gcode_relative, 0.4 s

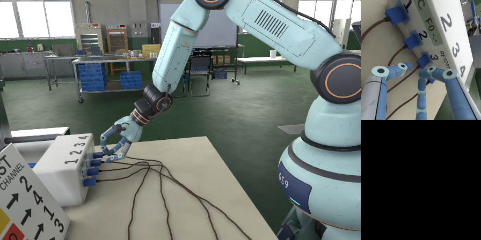R 588 -230 75, 70 1 -71, 37 -85 36, 22, tips 0 -27 145, 3 2 136, -22 15 146. Base. Camera 469 557 445, -15 -93 -32, -99 17 -2

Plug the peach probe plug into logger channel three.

G91 G1 X-39.0 Y0.6 Z39.1 A0.1 B10.7 C0.0 S58.4
M100 (thumb) 0.0 -4.1 0.7
M100 (index) 14.8 7.9 5.5
M100 (middle) -4.0 1.7 0.6
